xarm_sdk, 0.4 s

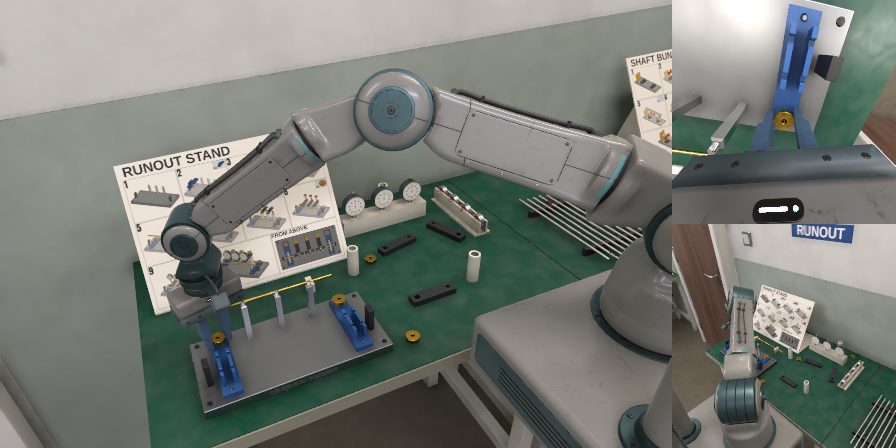R 412 563 44, 0 0 -100, -28 96 0, 24. Base. Camera -246 560 668, 79 -28 -55, -37 -93 -6
arm.set_servo_cartesian([411.7, 563.1, 43.9, 179.9, 0.0, -163.7])
arm.set_gripper_position(188)
base.move(0.0, 0.0, 0.0)

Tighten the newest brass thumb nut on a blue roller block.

arm.set_servo_cartesian([411.8, 563.4, 43.7, 179.8, -0.1, -173.9])
arm.set_gripper_position(0)
